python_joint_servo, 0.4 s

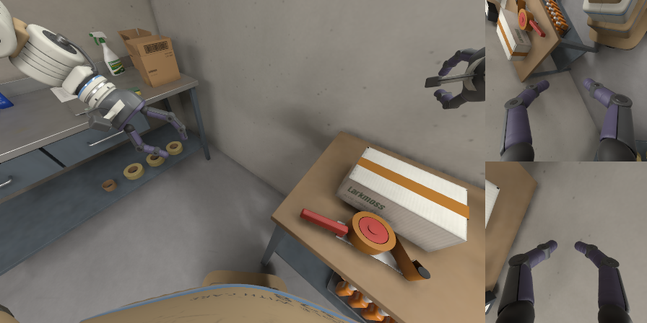R joints 134 57 -106 116 -84 -32 146, 524 -438 362, 83 -32 -46, 52 14 84, 28, tips 0 -23 146, 0 22 147. L joints 105 54 -78 104 -75 36 81, 383 199 252, 0 -63 -78, -30 74 -60, 55, tips 0 36 146, 0 -36 146. Torso joints 515. Base. Head 4 48. Camera 99 5 522, 66 5 -75, 7 -100 0
right.servo_j([2.343, 0.988, -1.852, 2.018, -1.460, -0.550, 2.542])
right.gripper.move(0.028)
right.move_thumb(0.000, -0.023, 0.146)
right.move_index(0.000, 0.022, 0.147)
left.servo_j([1.827, 0.946, -1.363, 1.822, -1.312, 0.620, 1.419])
left.gripper.move(0.055)
left.move_thumb(0.000, 0.036, 0.146)
left.move_index(0.000, -0.036, 0.146)
torso.move(0.515)
base.move(0.000, 0.000, 0.000)
head.move(0.070, 0.839)

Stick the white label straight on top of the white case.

right.servo_j([2.374, 0.987, -1.867, 2.021, -1.459, -0.539, 2.544])
right.move_thumb(0.000, -0.022, 0.146)
left.servo_j([1.755, 0.927, -1.216, 1.812, -1.410, 0.590, 1.405])
left.gripper.move(0.056)
left.move_thumb(0.000, 0.037, 0.146)
torso.move(0.472)
